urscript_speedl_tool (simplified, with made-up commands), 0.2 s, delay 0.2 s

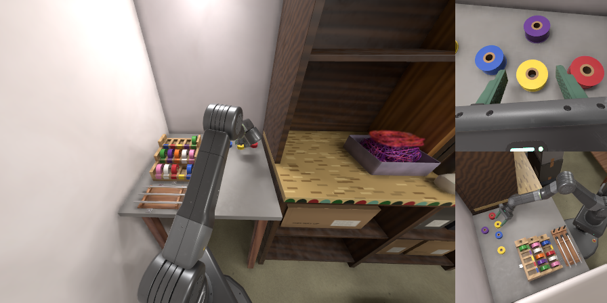R 97 566 853, -18 65 74, 97 0 23, 72. Base. Camera 618, 0 60 80, 100 0 0

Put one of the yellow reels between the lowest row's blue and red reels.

speedl(in_tool([-0.059, -0.001, 0.058, -0.01, 0.13, -0.02]), a=5)
rq_move(87)
set_base([0.000, 0.000, 0.00])
